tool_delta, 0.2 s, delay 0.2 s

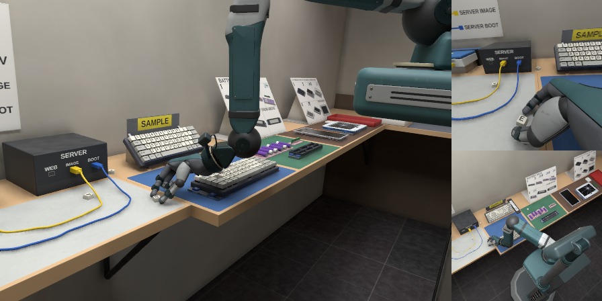R -140 304 724, -55 72 -43, -61 1 79, 16, tips 15 25 124, 15 68 125, 7 43 74. Camera 1138, 1 25 97, 100 -6 0

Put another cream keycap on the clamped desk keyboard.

R498500499496508502492t500505500i501493500m500500500
